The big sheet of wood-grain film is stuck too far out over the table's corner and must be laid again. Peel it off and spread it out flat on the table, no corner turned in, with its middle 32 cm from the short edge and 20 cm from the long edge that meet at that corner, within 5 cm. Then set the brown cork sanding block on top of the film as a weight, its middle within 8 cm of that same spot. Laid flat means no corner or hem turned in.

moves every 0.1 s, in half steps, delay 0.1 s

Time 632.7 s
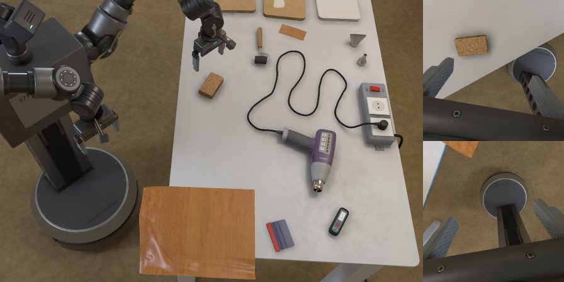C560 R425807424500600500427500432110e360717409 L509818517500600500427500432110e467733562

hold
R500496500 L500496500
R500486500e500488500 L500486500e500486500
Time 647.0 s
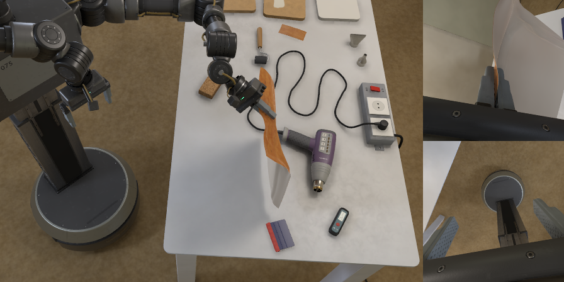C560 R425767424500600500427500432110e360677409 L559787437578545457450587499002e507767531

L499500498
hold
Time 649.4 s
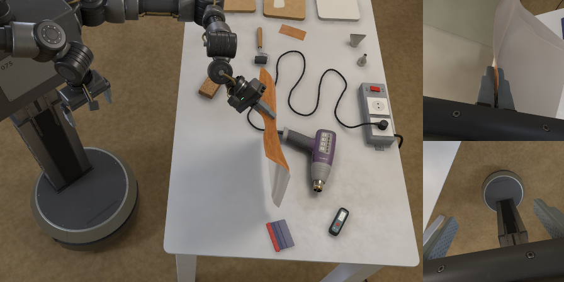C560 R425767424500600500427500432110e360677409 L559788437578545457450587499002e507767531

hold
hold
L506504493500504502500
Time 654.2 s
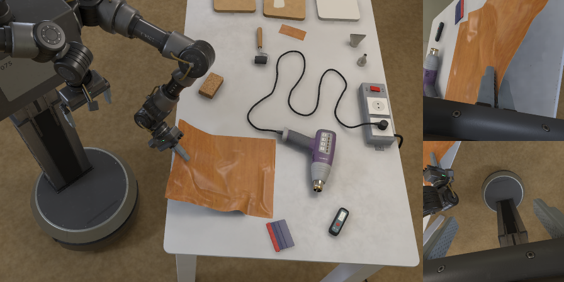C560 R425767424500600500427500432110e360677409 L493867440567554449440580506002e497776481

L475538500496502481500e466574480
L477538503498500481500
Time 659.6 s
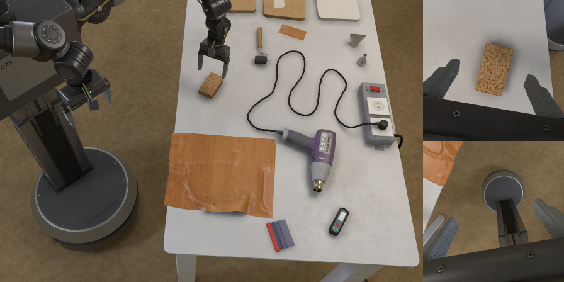C560 R425767424500600500427500432110e360677409 L514858536492595470410506544095e482749585

L504560517
L498550500501502502500
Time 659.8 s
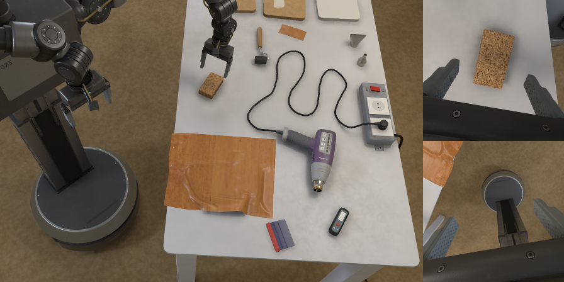C560 R425767424500600500427500432110e360677409 L516862539487595472411501545095e484754583

L495526495
hold
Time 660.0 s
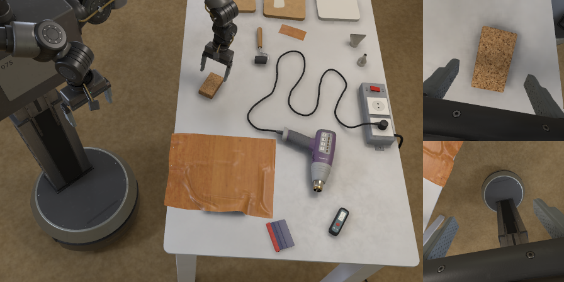C560 R426767424500600500427500432110e360677409 L516868539485595472411500546095e485758582

hold
hold
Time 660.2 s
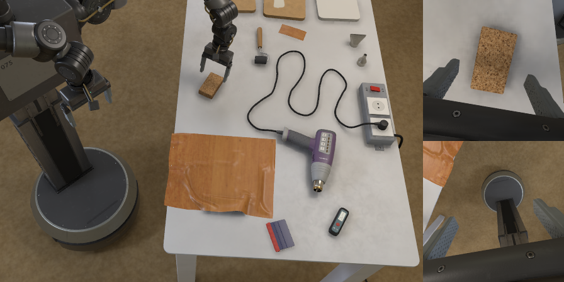C560 R425767424500600500427500432110e360677409 L515868539485595472411500546095e485759582

L500502498507500497500
L499504496514500495500
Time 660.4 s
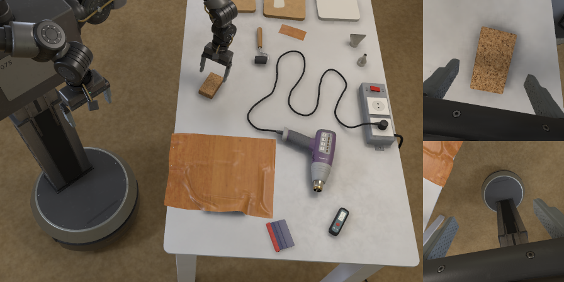C560 R425767424500600500427500432110e360677409 L515868539486595473411500546095e485759582

L496506491521500491500
L494506490526500486497
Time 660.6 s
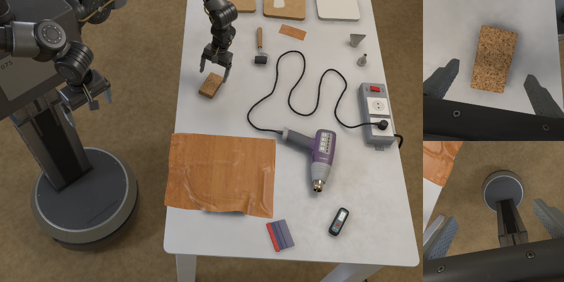C560 R425767424500600500427500432110e360677409 L515869539488597478411499546095e485760581

L493508488531500483500
L494508490531500483500
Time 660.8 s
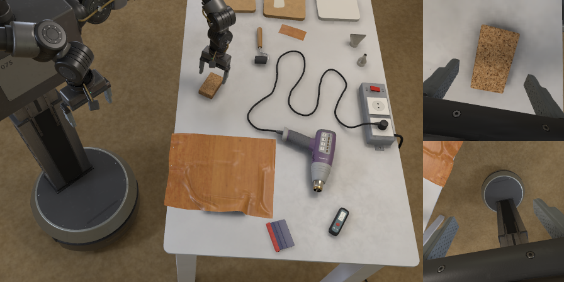C560 R425767424500600500427500432110e361677409 L515870538493599488411500546095e486761581

L496514493528502484496
L499524494524502487500
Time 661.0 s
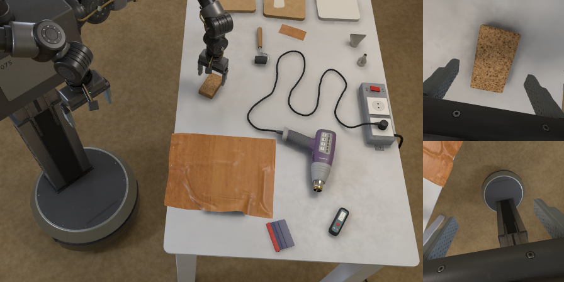C560 R425767424500600500427500432110e360677409 L514871537499600499411500546095e487764579

L499536498516500493500
L500544500507500497497
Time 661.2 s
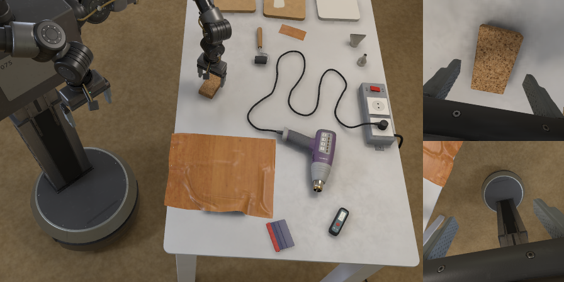C560 R425767424500600500427500432110e360677409 L514874536503600506412500547091e488768577

L501544502
L501538504
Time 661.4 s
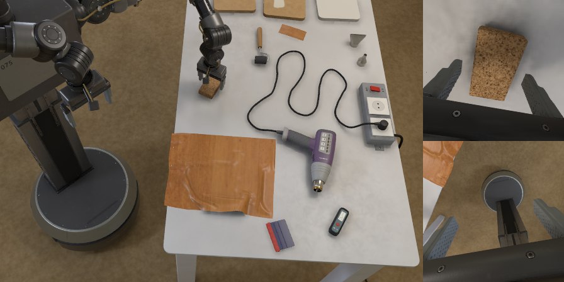C560 R425767424500600500427500432110e360677409 L514878536504600508412500547088e489773575

L500522502
hold
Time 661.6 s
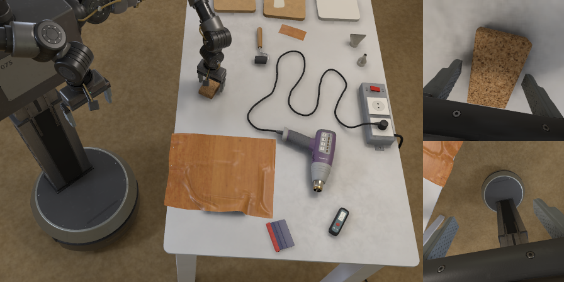C560 R425767424500600500427500432110e360677409 L514882537504600508412500547088e489775574

L499500498
L499500498500500500460
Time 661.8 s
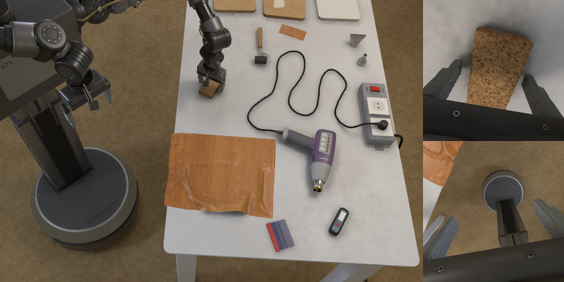C560 R425767424500600500427500432110e360677409 L514882537504600508412500547088e489776574

hold
hold
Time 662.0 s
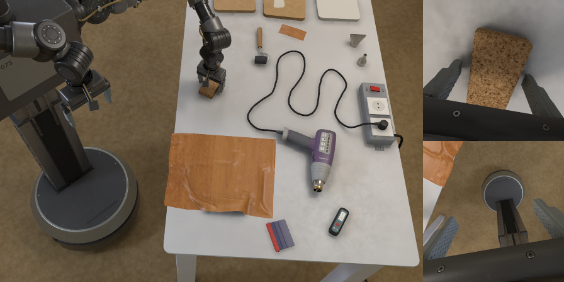C560 R425767424500600500427500432110e360677409 L514882537504600508412500547088e489776574

hold
hold
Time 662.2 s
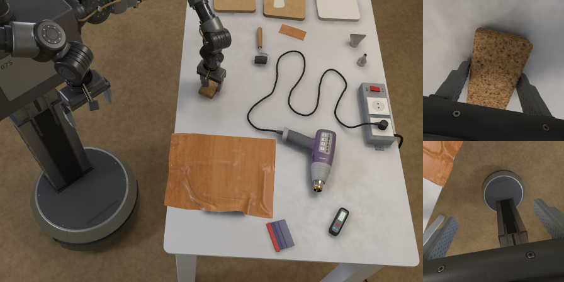C560 R425767424500600500427500432110e360677409 L514882537504600508412500547062e489776574

hold
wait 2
L500476500
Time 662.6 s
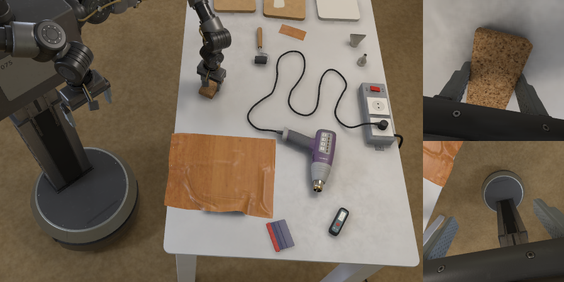C560 R425767424500600500427500432110e360677409 L514882537504600508412500547061e489776574

L499452496
L503436472500506500500
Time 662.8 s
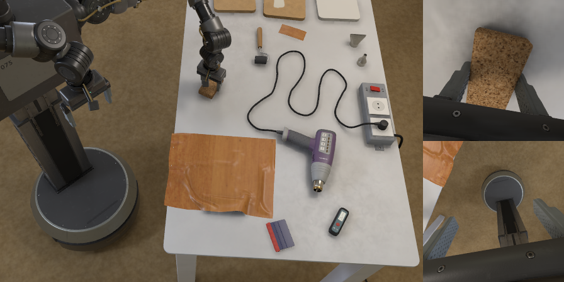C560 R425767424500600500427500432110e360677409 L514881536504600508412500547061e489775574

L506440440500516500500
L510460408500524500500
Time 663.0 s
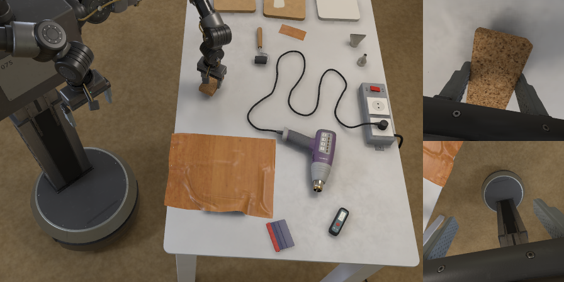C560 R425767424500600500427500432110e361677409 L514875535504600507412500548061e489772575

L512486388500526500500e534554428
L515500378502528500500e540550409
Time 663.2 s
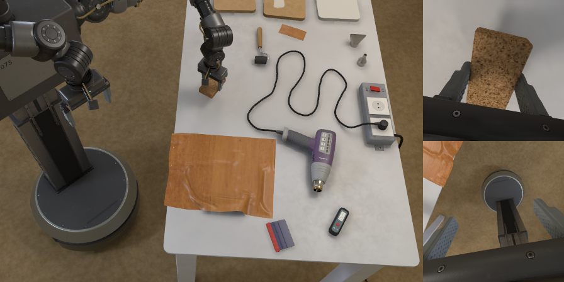C560 R425767424500600500427500432110e361677409 L515870529505600507415500553061e491775571

L515500376502530500500e542530399
L513500378500530500500e541512395
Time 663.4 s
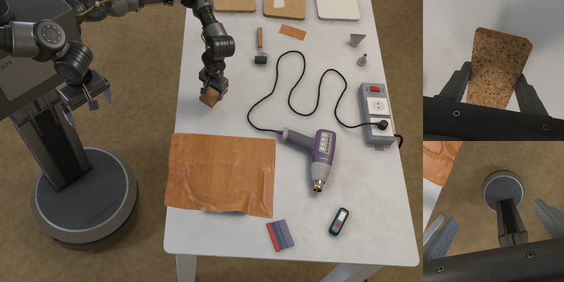C560 R425767424500600500427500432110e360677409 L517870514505600506422500563061e495781562

L512498380500530500500e537502394
L512498380500530498500e532496390
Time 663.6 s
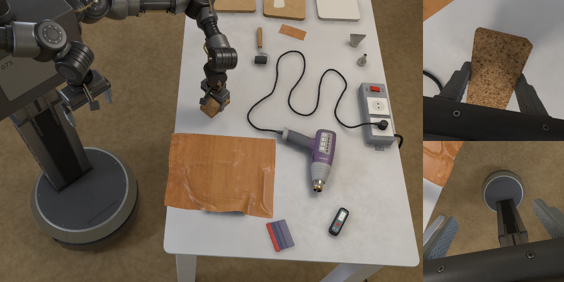C560 R426767424500600500427500432110e361677409 L518870501505600506429499571061e499782552

L512498380500530498500e527486387
L512498381500530500500e522472388
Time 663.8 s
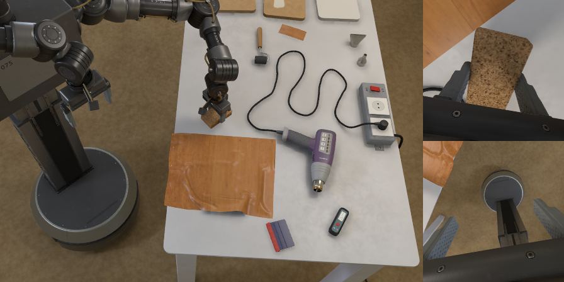C560 R425767424500600500427500432110e360677409 L520870489506600506438500578061e503782540

L512498380498530500500e516470379
L514498380498528500500e508472381
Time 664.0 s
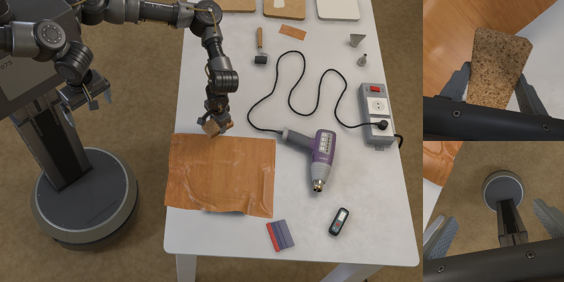C560 R425767424500600500427500432110e360677409 L520870480507600505444500583061e505780528

L512498380499528498500
L512498380500530498500
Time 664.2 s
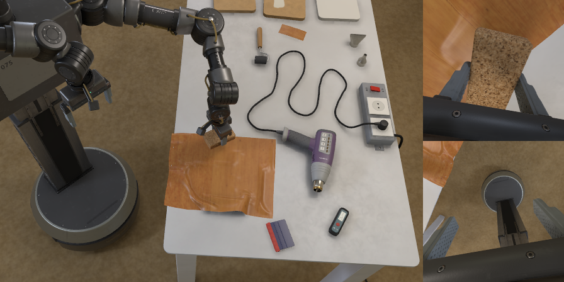C560 R425767424500600500427500432110e360677409 L522870468507600504453500588061e506777516

L511502383500528500500
L509530410500522500500
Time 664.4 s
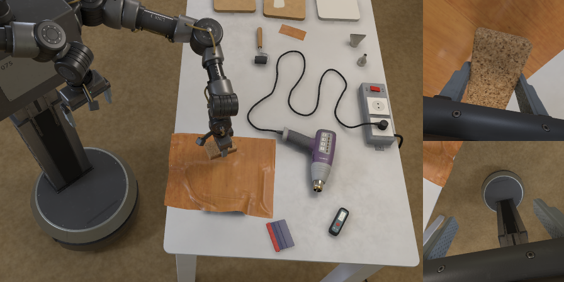C560 R425767424500600500427500432110e360677409 L524870452508600503465500594061e505776504

L506560440499516498500
L503564472
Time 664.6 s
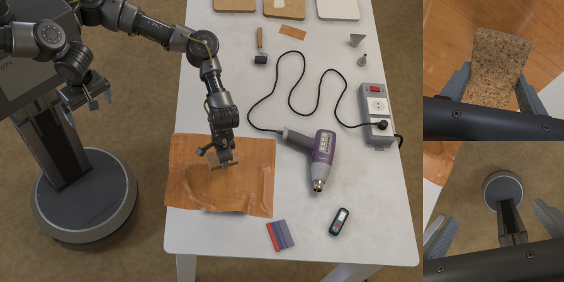C560 R425767424500600500427500432110e360677409 L525872442508600503473499596061e502778492

L500550492
L499528504
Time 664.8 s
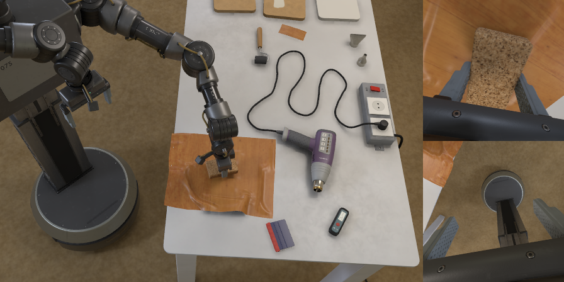C560 R425767424500600500427500432110e360677409 L525878438508600502476500597061e499782487

hold
hold
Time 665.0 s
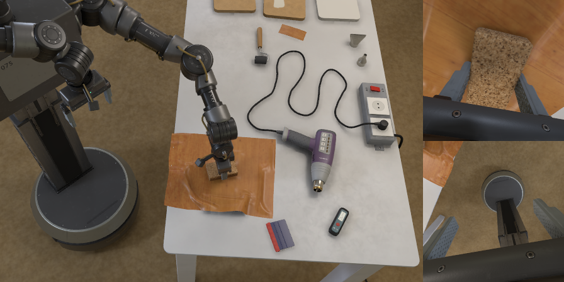C560 R425767424500600500427500432110e360677409 L525882438509600502476500597061e498784486

hold
hold
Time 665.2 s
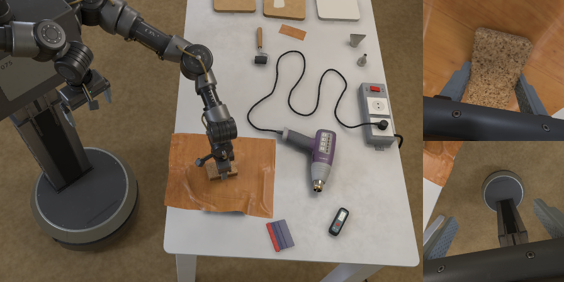C560 R425767424500600500427500432110e360677409 L525882438509600502476501597061e498784486

L500502502500500502524
hold
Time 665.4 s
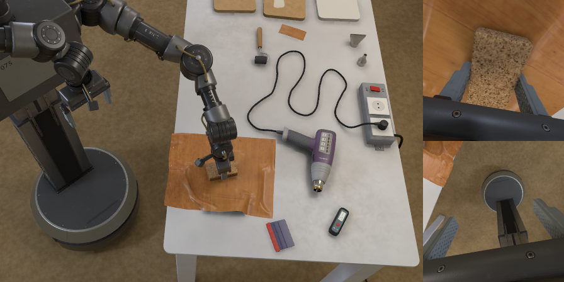C560 R425767424500600500427500432110e360677409 L525882438509600502476500597061e498784486

hold
hold
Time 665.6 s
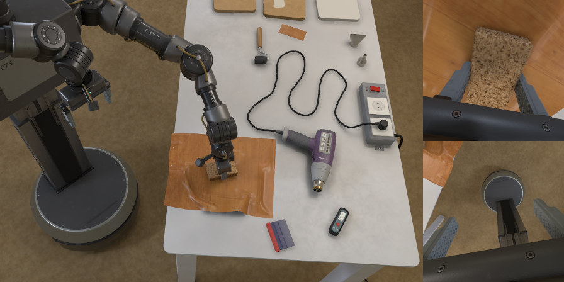C560 R425767424500600500427500432110e360677409 L525882438508600502476500597063e498784486

hold
hold
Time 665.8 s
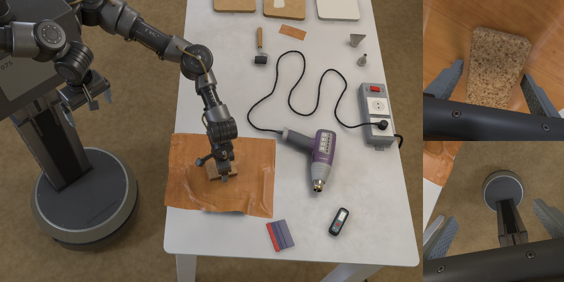C560 R425767424500600500427500432110e360677409 L525882438508600502476500597085e498784486

L498486500
L498466500
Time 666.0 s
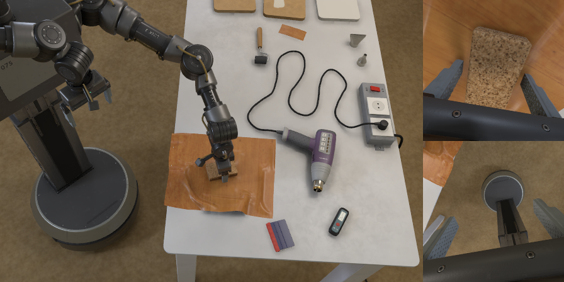C560 R425767424500600500427500432110e360677409 L525882438508600502476500597085e498784486

L496436499
L494408499
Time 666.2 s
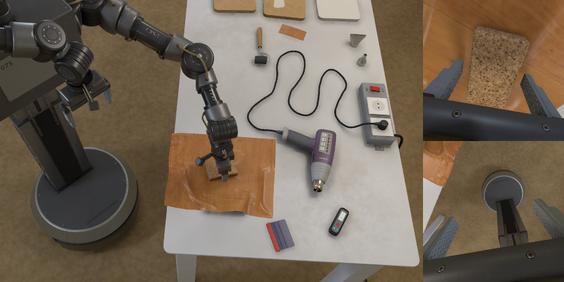C560 R425767424500600500427500432110e360677409 L525879438508600501476501597085e499783487

L493388496
L492380498e518412512
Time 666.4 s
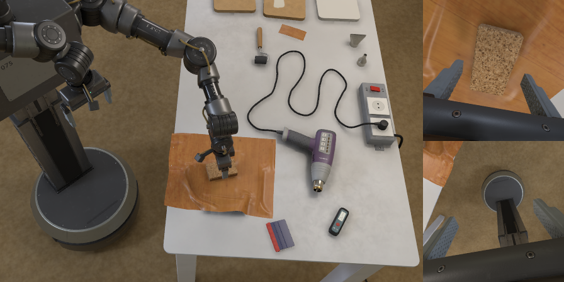C560 R425767424500600500427500432110e360677409 L524873438508600501476501597085e501778490

L490380498e513394505
L490382498502500500500e504388501
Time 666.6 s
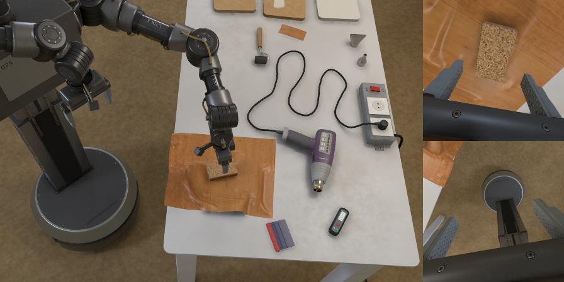C560 R425767424500600500427500432110e360677409 L524859438509600501476501597085e503770492

L490398498e498400500
L492418498e495422497
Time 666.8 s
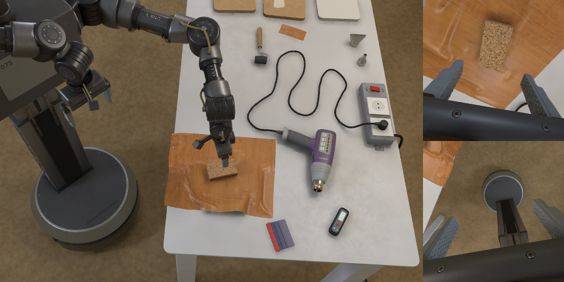C560 R425767424500600500427500432110e361677409 L523847438509600501476501597085e504758492

L496448501e495450497
L498476501
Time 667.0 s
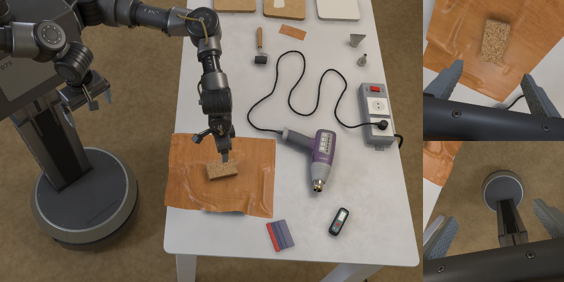C560 R425767424500600500427500432110e360677409 L522839437509600501476501597085e503750492

hold
hold
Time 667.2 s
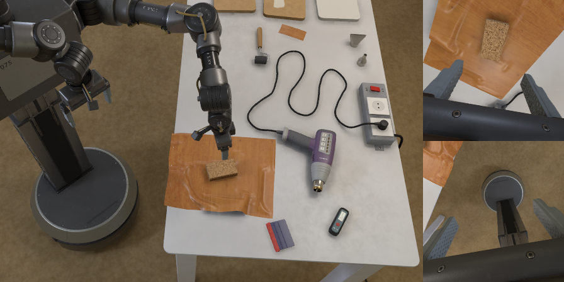C560 R425767424500600500427500432110e361677409 L522835438509600502476500597085e503747492

hold
hold
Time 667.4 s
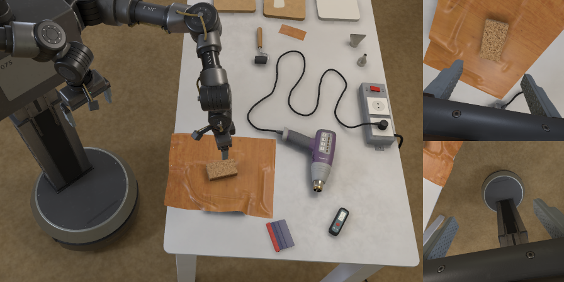C560 R425767424500600500427500432110e361677409 L522835438508600502476500597085e503747492

hold
L500498500
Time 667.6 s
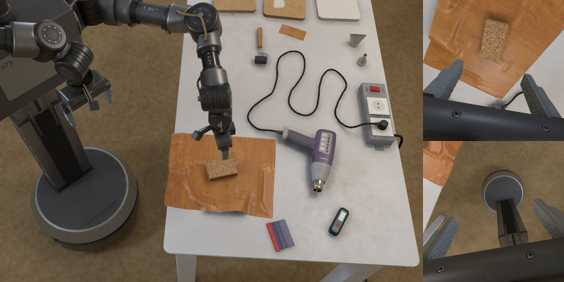C560 R425767424500600500427500432110e361677409 L522835438508600502476500597085e503747492

hold
hold
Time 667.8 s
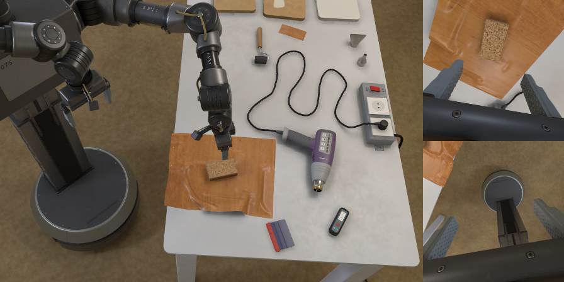C560 R425767424500600500427500432110e361677409 L521835438508600502476500597085e503747492

hold
hold
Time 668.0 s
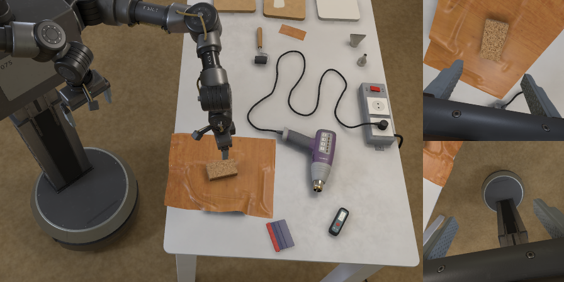C560 R425767424500600500427500432110e361677409 L522835438508600502476500597085e503747492

hold
hold
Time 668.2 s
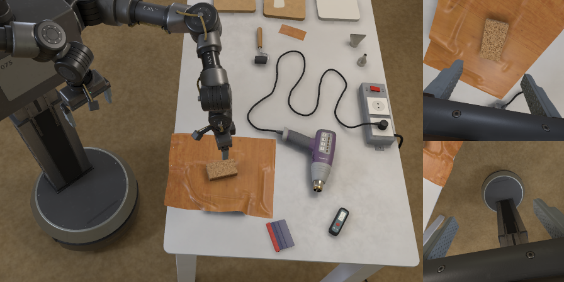C560 R425767424500600500427500432110e361677409 L522835438508600502476500597085e503747492

hold
hold
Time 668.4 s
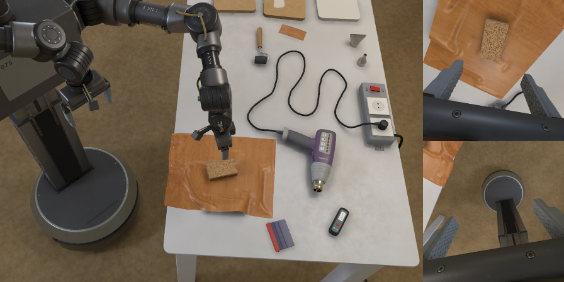C560 R425767424500600500427500432110e361677409 L522835438508600502476500597085e503747492

done
